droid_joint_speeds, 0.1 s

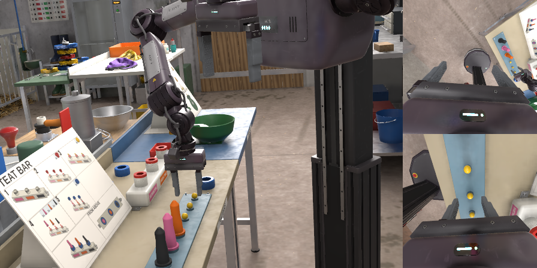R joints 56 68 -110 116 -45 -32 88, 259 -269 66, 0 0 -100, 64 -77 0, 54. L joints 140 34 -125 105 -78 37 152, 467 182 482, 0 0 -100, 0 -100 0, 110. Torso joints 899. Base. Camera 1075 862 639, -59 -76 -28, -77 63 -9

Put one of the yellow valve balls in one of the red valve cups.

[-0.19, -0.21, -0.05, -0.32, 0.29, 0.02, -0.16, 0.65, 0.00, 0.00, 0.00, 0.00, 0.00, 0.00, 0.00, 0.00, 0.000, 0.000, 0.000, 0.00]
